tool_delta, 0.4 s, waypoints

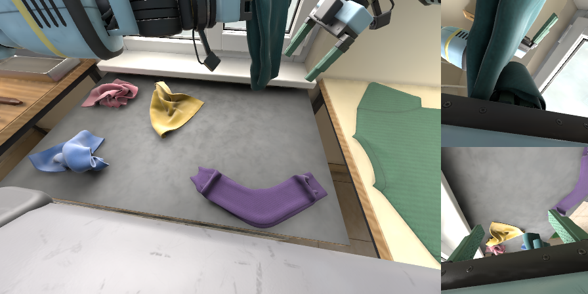R 203 200 385, -43 90 -8, 18 0 -98, 110. L 96 80 369, 94 4 35, -35 25 90, 4. Base. Head 9 57. Camera 590, 0 84 54, 100 0 0

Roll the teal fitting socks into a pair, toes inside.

R500501499 L492498499502500467496 B499500500 E500500
